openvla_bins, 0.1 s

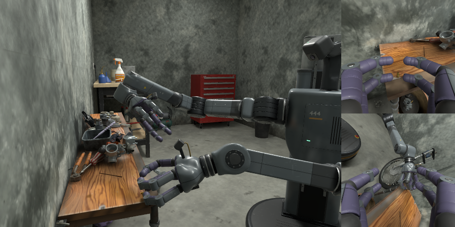R -41 49 824, 61 51 -61, -24 -61 -76, 94, tips 22 -56 176, 22 56 176, -22 56 176, -22 -56 176. L -84 201 622, -95 31 9, 3 -18 98, 21, tips 23 20 156, 22 -20 156, -22 -21 156, -22 21 156. Camera 337, 0 -98 -18

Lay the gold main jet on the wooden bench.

128 128 128 128 128 128 159 128 128 128 128 128 128 128 128 128 128 128 128 134 120 126 128 128 128 31 128 128 128 128 128 128 128 130 128 128 127 128
